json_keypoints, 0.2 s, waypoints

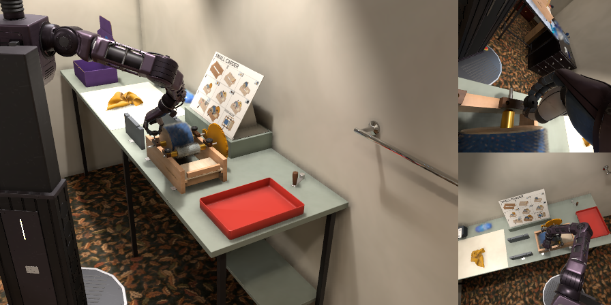R 299 -363 151, 18 1 -98, -9 100 0, 21, tips 13 22 104, 20 55 105, 6 56 105, -8 35 47, -18 35 43. Base. Camera -1387 -793 963, 88 7 -47, 8 -100 1
{"arm": {"points": [278.0, -364.9, 268.9, 300.8, -383.7, 150.8, 297.1, -342.9, 150.7], "thumb": [13.3, 22.3, 104.4], "index": [20.1, 55.4, 105.2], "middle": [5.5, 56.3, 104.9], "ring": [-8.0, 35.3, 47.3], "little": [-18.2, 35.1, 42.7]}, "base": [0.0, 0.0, 0.000]}

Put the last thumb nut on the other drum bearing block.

{"arm": {"points": [278.7, -364.0, 267.5, 300.9, -375.3, 149.4, 298.6, -349.4, 149.3], "thumb": [14.8, 37.3, 100.3], "index": [19.0, 48.5, 103.3], "middle": [5.1, 49.3, 102.4], "ring": [-8.1, 34.6, 47.9], "little": [-18.0, 35.1, 42.6]}, "base": [0.0, -0.1, 0.000]}
